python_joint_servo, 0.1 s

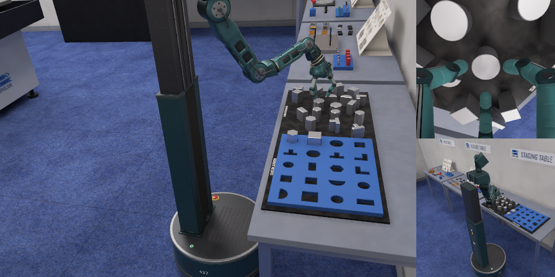R joints -41 24 87 -25 -79 -142, 471 283 915, 0 0 -100, -100 -2 0, 58, tips 0 -37 152, 32 18 152, -32 19 152. Torso joints 750. Base. Camera 579 -1426 1708, -32 79 -51, 94 32 -10
arm.servo_j([-0.722, 0.411, 1.520, -0.436, -1.377, -2.483])
arm.gripper.move(0.058)
arm.move_thumb(0.000, -0.037, 0.152)
arm.move_index(0.032, 0.018, 0.152)
arm.move_middle(-0.032, 0.019, 0.152)
torso.move(0.750)
base.move(0.000, 0.000, 0.000)

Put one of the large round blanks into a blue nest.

arm.servo_j([-0.718, 0.401, 1.486, -0.438, -1.336, -2.466])
arm.gripper.move(0.057)
arm.move_middle(-0.033, 0.018, 0.152)
base.move(0.000, 0.000, 0.001)
